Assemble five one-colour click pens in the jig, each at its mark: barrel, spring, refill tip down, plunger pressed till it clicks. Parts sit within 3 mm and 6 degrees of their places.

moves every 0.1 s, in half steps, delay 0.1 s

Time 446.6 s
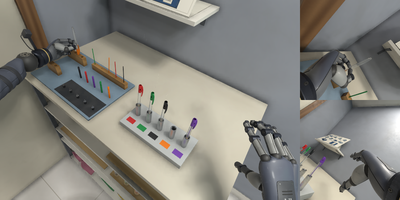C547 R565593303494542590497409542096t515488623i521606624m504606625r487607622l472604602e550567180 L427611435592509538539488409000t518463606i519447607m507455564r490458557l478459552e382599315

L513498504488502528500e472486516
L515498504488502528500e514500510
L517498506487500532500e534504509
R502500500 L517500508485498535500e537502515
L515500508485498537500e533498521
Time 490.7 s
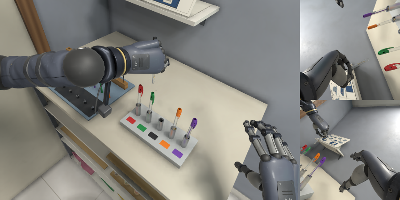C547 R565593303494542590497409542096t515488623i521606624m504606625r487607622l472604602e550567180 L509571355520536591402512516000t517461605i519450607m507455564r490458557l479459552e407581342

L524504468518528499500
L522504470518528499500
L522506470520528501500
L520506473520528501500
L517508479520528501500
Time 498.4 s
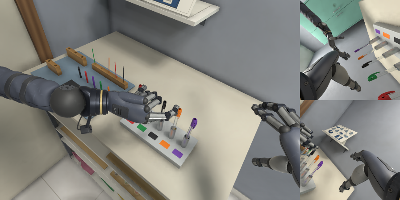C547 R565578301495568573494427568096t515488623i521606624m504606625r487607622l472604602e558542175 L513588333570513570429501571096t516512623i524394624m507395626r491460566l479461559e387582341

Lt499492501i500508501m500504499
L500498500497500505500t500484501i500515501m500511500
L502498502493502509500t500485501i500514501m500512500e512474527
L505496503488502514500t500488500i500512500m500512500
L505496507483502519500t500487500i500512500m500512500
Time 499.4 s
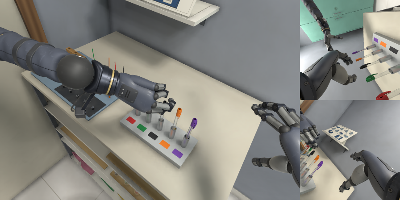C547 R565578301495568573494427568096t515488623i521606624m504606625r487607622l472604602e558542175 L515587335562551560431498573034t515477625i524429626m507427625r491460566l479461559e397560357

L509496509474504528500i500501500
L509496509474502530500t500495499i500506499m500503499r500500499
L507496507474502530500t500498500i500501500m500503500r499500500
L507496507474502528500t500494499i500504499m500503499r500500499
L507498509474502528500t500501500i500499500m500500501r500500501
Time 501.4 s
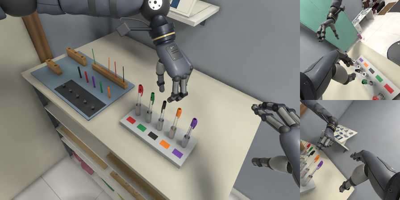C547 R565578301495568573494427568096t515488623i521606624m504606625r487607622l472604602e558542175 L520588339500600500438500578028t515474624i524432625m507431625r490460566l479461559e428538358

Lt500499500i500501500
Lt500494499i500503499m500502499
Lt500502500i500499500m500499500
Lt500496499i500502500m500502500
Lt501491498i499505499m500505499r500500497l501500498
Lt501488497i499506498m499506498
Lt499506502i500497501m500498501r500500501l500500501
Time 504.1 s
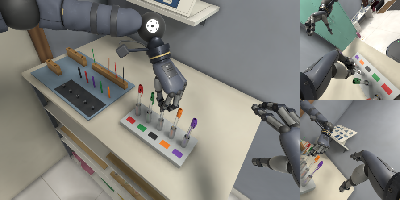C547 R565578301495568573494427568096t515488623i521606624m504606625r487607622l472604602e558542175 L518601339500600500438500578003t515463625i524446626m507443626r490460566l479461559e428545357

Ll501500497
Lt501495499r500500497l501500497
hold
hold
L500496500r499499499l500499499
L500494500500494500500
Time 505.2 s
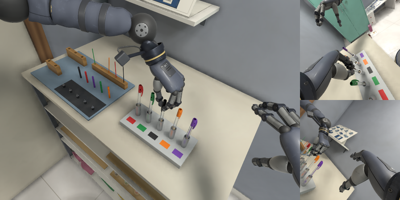C547 R565578302495568573494427568096t515488623i521606624m504606625r487607622l472604602e558542175 L519600340499600501414499551003t515462625i524445626m507443625r490459561l479460555e422541360

L501500496498428500500e484520500
L502500498500426500500e493536495
L500500500500422500500
L502498500500422498500
L502500500502422500500
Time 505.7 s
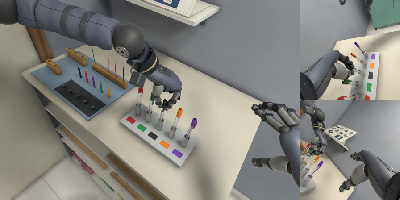C547 R565579302495568573494427568096t515488623i521606624m504606625r487607622l472604602e558542175 L519600339499600500401499486002t515462625i524445626m507443625r490459561l479460555e418544360

L502500500502422500500
L502500500500422500500e549514479
L502500500500422500500
L502500500502422502500
L500504498500444502500
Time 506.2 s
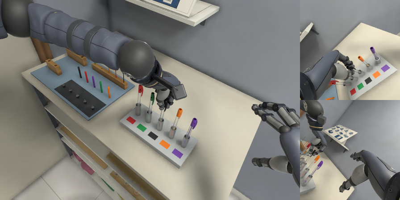C547 R565578301495568573494427568096t515488623i521606624m504606625r487607622l472604602e558542175 L519600339500600500435500424002t515462625i524445626m507443625r490459561l479460555e429549355

L500506500500476500500m499501500
Lt500498500i500501500m500501500
L498502500t500501500i500499500m501500500
L498500500500500502500t500502500i500498500m501498500
Lt500503500i500497500m500497500
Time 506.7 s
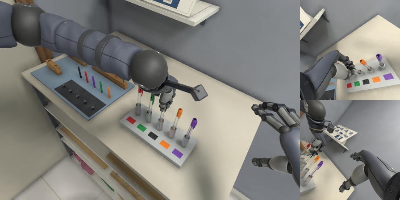C547 R565578302495568573494427568096t515488623i521606624m504606625r487607622l472604602e558542175 L519601339500600500455500410004t515463625i524445626m507443625r490459561l479460555e434552352

Lt500504500i500496500m500496500
Lt500509500i500490500m500491500r500500502l500500501
L500500500m499494500l500501502
Li500495500r500500502l500501503
Lr500500502
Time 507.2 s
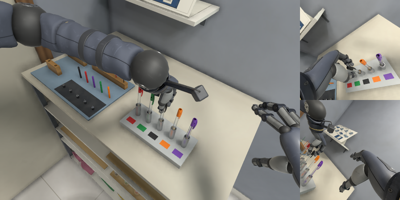C547 R565578301495568573494427568096t515488623i521606624m504606625r487607622l472604602e558542175 L519601339499600500456500410023t515472625i524434626m507434625r490459563l478460557e435552352

Lr500500502
Lr500500502l501500502
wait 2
L498500500500500498500
L500502498t500494500i500506500m500504500
Lt500493500m500505500r500501500
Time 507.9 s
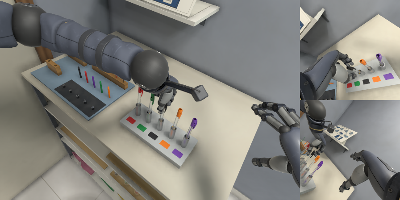C547 R565579301495568573494427568096t515488623i521606624m504606625r487607622l472604602e558542175 L519601339500600500456500410024t515473625i524434626m506434625r490459566l479461560e434552352

L500500500t500493500i500507500m500505500
Lt500494500i500507500m500505500
Lt500494500i500507500m500505500
Lt500494499i500507499m500505499
Lt500493499i500505499m500506500
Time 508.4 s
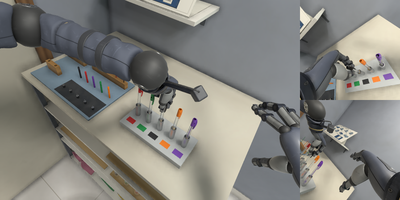C547 R565579301495568573494427568096t515488623i521606624m504606625r487607622l472604602e558542175 L519601339500600500456500410004t515463625i524445626m506442626r490460566l479461560e434552352

Lt500495498i499503499m500501499
Lt501493498i499503499m500501499r500499498l500500498
Lm500501498r500500497
Lt501495499m500503499r500500497l500500497
Lr500500497
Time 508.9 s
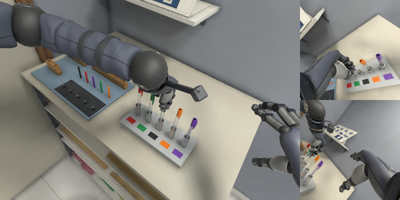C547 R565579301495568573494427568096t515488623i521606624m504606625r487607622l472604602e558542175 L519601339500600500456500410000t515460624i524447626m506442625r490460564l479461558e434552352

L500498500
L500494500500496500500r500499498l500499498
L500494500500478500500
L500496498500460500500
L500498498500450500500e539506474
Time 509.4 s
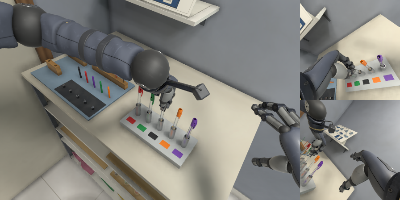C547 R565578302495568573494427568096t515488623i521606624m504606625r487607622l472604602e558542175 L519600339500600500462500408000t515460625i524447626m506443626r490459561l478460555e436552351

L502500500500448500500
L502500500500450500500e539500474
L500502500500456500500e536488481
L500502500500472500500e523482491
L500504500t501497499i499502499m500502499
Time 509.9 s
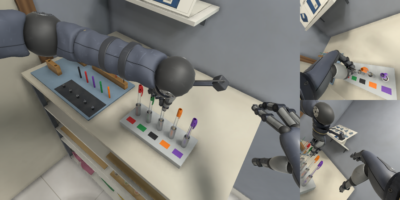C547 R565579301495568573494427568096t515488623i521606624m504606625r487607622l472604602e558542175 L519600339501600500506500400000t515460625i524447626m506443626r490459560l478460555e446553344

Lt500499500i500501500m500501500
L498502500t500501500i500499500m500499500
Lt500502500i500498500m500498500
Lt500503500i500496500m500496500
Lt500504500i500495500m500496500
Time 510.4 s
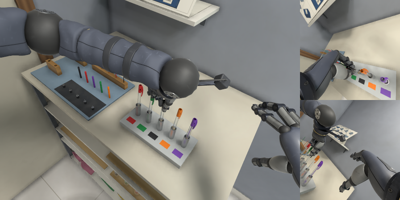C547 R565578301495568573494427568096t515488623i521606624m504606625r487607622l472604602e558542175 L519601339500600500510500401003t515462625i524446626m506441626r490459560l478460555e447552344

Lt500511500i500487500m500489500r500500502l500500502
Li500490500m500494500r500501504
Lt500506499m500498499r500501504
Lr500500502l500500502
Li499500500r500500502
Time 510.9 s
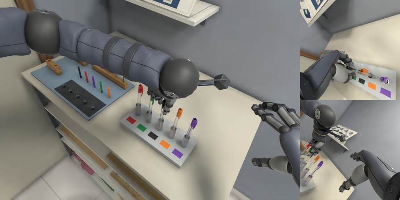C547 R565579301495568573494427568096t515488623i521606624m504606625r487607622l472604602e558542175 L519601339500600500510500400024t515472625i524434626m506433626r490460564l478460557e447552344

hold
hold
Ll501501501
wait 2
L500500500500502500500
L500500500500506500500e499492504
L498500500500506500500
L498498500500508500500
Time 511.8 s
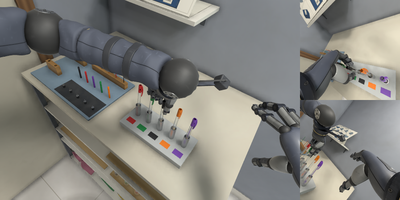C547 R565578301495568573494427568096t515488623i521606624m504606625r487607622l472604602e558542175 L519601339500600500508500400024t515472624i523434626m506434625r490460566l479461559e447551344

L500500500500508500500
L500498500500508500500
L500500500500508500500
L500500500500508500500
L500500500500508500500
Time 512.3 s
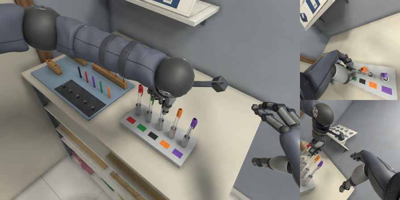C547 R565579301495568573494427568096t515488623i521606624m504606625r487607622l472604602e558542175 L519601339500600500501500400024t515472624i523434626m506434625r490460566l479461559e445550346

L500498500500508500500
L498500502500508500500
L498500500500508500500
L500500500500508500500
L500500500500508500500
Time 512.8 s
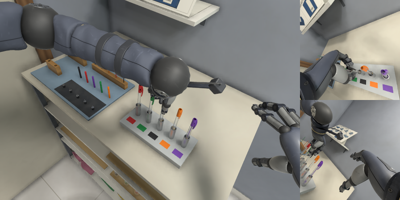C547 R565579301495568573494427568096t515488623i521606624m504606625r487607622l472604602e558542175 L519601339500600500493500400024t515472624i523434626m506434625r490460566l479461559e443550347

L500500500500508500500
L498500500500508500500
L498500500500508500500
L500500500500508500500
L500500500500508500500
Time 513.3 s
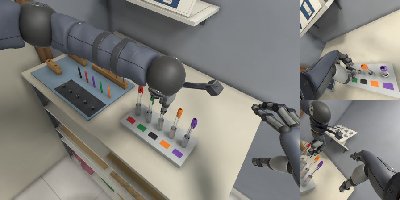C547 R565579301495568573494427568096t515488623i521606624m504606625r487607622l472604602e558542175 L519601339500600500486500401024t515472624i523434626m506434625r490460566l479461559e442550348

L500500500500506500500
L500500500500508500500
L500498500500508500500
L498498500500508500500
L498500500500508500500
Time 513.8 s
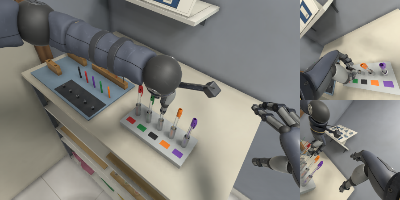C547 R565579301495568573494427568096t515488623i521606624m504606625r487607622l472604602e558542175 L519601339500600500478500402024t515472624i523434626m506434625r490460566l479461559e440549349

L500500500500508500500
L500500500500508498500
L500500500500508500500
L500500500500508500500
L500500500500508500500e495492507
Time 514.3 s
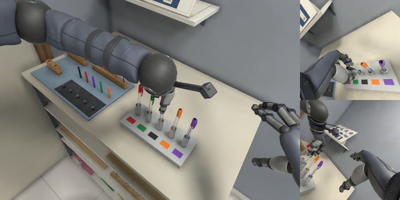C547 R565579301495568573494427568096t515488623i521606624m504606625r487607622l472604602e558542175 L519601339500600500471500404024t515472624i523434626m506434625r490460566l479461559e439549350

L498500500500508500500
L498498500500508500500
L500500500500508500500
L500500500500508500500
L500500500500508500500
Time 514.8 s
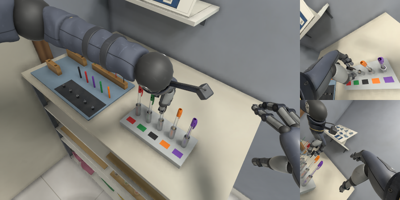C547 R565579301495568573494427568096t515488623i521606624m504606625r487607622l472604602e558542175 L519601339500600500464500407024t515472624i523434626m506434625r490460566l479461559e437548352

L500500500500506500500
L498500500500506500500
L498500500500508500500
L500500500500508500500
L500500500500508500500
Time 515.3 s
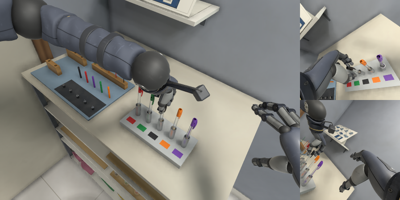C547 R565579301495568573494427568096t515488623i521606624m504606625r487607622l472604602e558542175 L519601339500600500458500409024t515472624i523434626m506434625r490460566l479461559e436547353

L500498500500508500500
L500498500500508500500
L500500500500508500500
L498500500500508500500
L498500500500508500500
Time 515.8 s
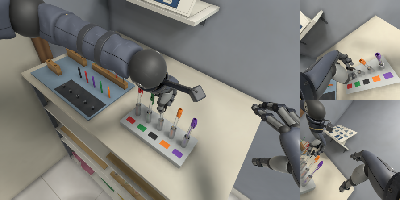C547 R565579301495568573494427568096t515488623i521606624m504606625r487607622l472604602e558542175 L519601339500600500451500413024t515472624i523434626m506434625r490460566l479461559e434547354

L500500500500508500500
L500500500500508500500
L500500500500508500500
L500500500500508500500
L500500500500506500500
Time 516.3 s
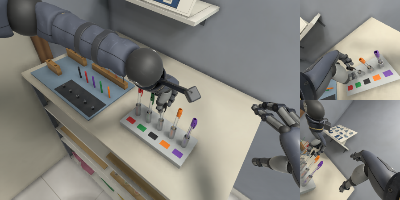C547 R565579301495568573494427568096t515488623i521606624m504606625r487607622l472604602e558542175 L519601339500600500444500417024t515472624i523434626m506434625r490460566l479461559e432547355

L498500500500506500500
hold
hold
hold
Lt500496500i500506499m500504500
hold
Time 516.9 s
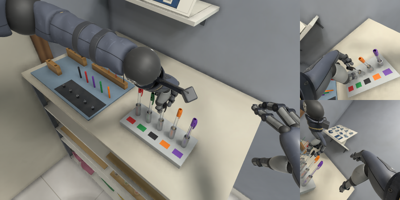C547 R565578301495568573494427568096t515488623i521606624m504606625r487607622l472604602e558542175 L519601339500600501441500419024t515472624i523434626m506434625r490460566l479461559e432546355

Li500505500m500504500
Lt500497500i500504500m500504500
Lt500497500i500504500m500504500
Lt500497500i500505500m500505500
Lt500497500i500504500m500505500
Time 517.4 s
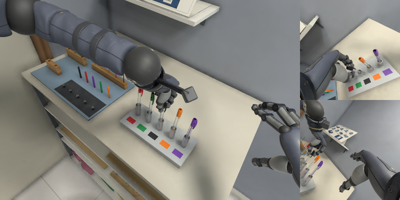C547 R565578301495568573494427568096t515488623i521606624m504606625r487607622l472604602e558542175 L519601339500600500442500419011t515467624i523442625m506440625r490460566l479461559e432546355

Lt500497500i500505500m500505500
Lt500496500i500505500m500505500
Lt500501500m500505500
Lt500496499i499502499m500501499r500500499
Lr500500498l500500498
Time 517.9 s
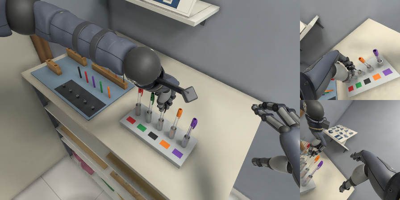C547 R565579301495568573494427568096t515488623i521606624m504606625r487607622l472604602e558542175 L519601339500600501442500419003t515466625i524447626m506447626r490460566l479461559e432546355

Lt501493498i499502499m500501499r500500497
Lr500500497l500500497
Lt501495499i500504499l500499498
Lr500499498
hold
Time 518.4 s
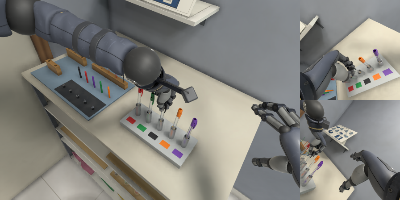C547 R565579301495568573494427568096t515488623i521606624m504606625r487607622l472604602e558542175 L519601339500600500442500419002t515464624i524447626m506446625r490460562l478460556e432547355

L500492500
L500476500498500498500e501482504
L500462500
L500456500500498500500
L500466498500490500500
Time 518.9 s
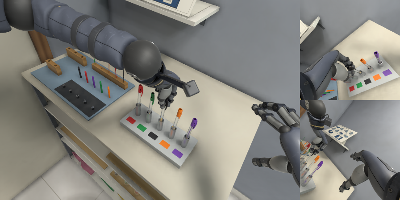C547 R565578301495568573494427568096t515488623i521606624m504606625r487607622l472604602e558542175 L519596339501600500442500419001t515464624i525447626m506447625r490459561l478460555e432544356

L500482498500478500500
L500496500500468500500
L500502500500464500500
L500502500500462500500
L500500500500460502500e534502481
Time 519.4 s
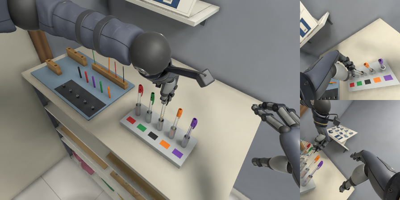C547 R565579301495568573494427568096t515488623i521606624m504606625r487607622l472604602e558542175 L519592339501600500460500408001t515464624i525447626m506447625r490459561l478460555e436543353

L500500500500462502500
L502498500500466500500
L502500500500472500500
L500500500500480500500e515492492
L498500500500488500500
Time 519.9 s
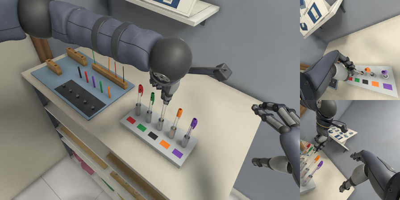C547 R565579301495568573494427568096t515488623i521606624m504606625r487607622l472604602e558542175 L519592339501600500492500400001t515464624i525447626m506447625r490459561l478460555e444545349

hold
hold
Lt502495499i498504499l501500499
hold
L500500500
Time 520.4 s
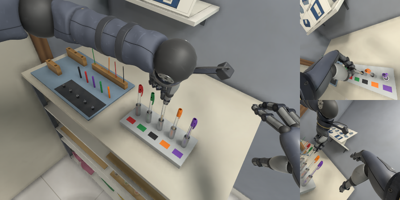C547 R565578301495568573494427568096t515488623i521606624m504606625r487607622l472604602e558542175 L519592339500600500497500400001t515464624i524447626m506447625r490459561l479460555e445543348

L500502500500496500500e504490499
L500504500500494500500e508484499
L500502500500492500500e508482499
L500504502500492500500e510488497
L500504502500492500500e510486497
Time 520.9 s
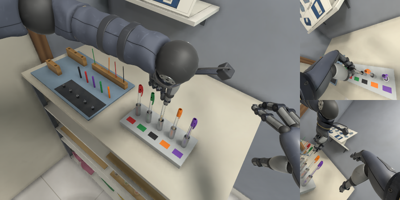C547 R565579301495568573494427568096t515488623i521606624m504606625r487607622l472604602e558542175 L519593339500600500501500400002t516464625i524447626m506447625r490459561l479460555e446541348

L500508500500494502500e506490497
L500512500500494500500e509496495
L500520500500496500500e507500495
L500526500
L500528500
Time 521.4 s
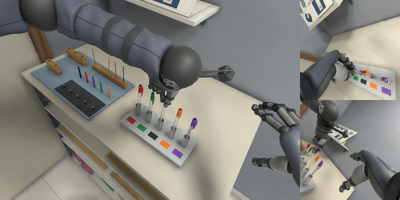C547 R565579301495568573494427568096t515488623i521606624m504606625r487607622l472604602e558542175 L520596339500600500507500400002t516464625i524447626m506447625r490459561l479460555e448539347

L500524500
L500516500t500498499i500502499m500501500
Lt500499500i500501500m500501500
Lt500501500i500498500m500498500
Lt500503500i500497500m500497500
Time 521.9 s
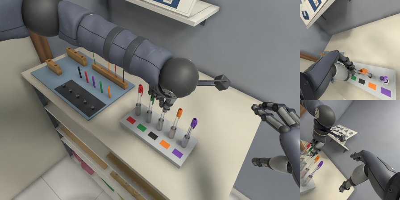C547 R565579301495568573494427568096t515488623i521606624m504606625r487607622l472604602e558542175 L520601339500600500507500400003t515464625i524446626m506447626r490459561l479460555e448542346

Lt500504500i500496500m500495500
L500500500t500507500i499488500m500491500r500500501l500500501
Lt500507500i499488500m500490500r500500502l500500502
Lt500504500i500492499l500500503
Li500498499r500500502
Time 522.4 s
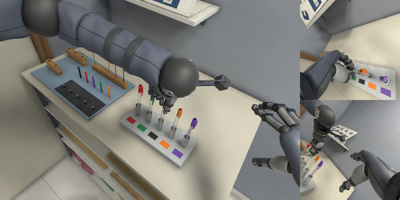C547 R565579301495568573494427568096t515488623i521606624m504606625r487607622l472604602e558542175 L520601339500600500507500400020t515471625i523435626m506437625r490459562l479460556e448542346

Lr500500502
Lr500500502l500501501
Lr500500502
Ll500501501
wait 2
R498508500504500501500
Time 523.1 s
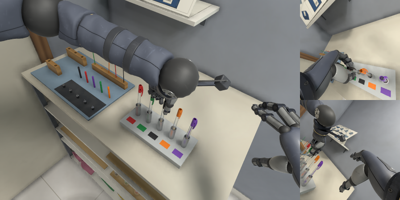C547 R565578301495568573494427568096t515488623i521606624m504606625r487607622l472604602e558542175 L520601339500600500507500400024t515473625i523433625m506434625r490459566l478461559e448542346

R498520500510500503500
R498536502519500503500
R500546502527500502500
R500552502531502502500
R501550504529502502500
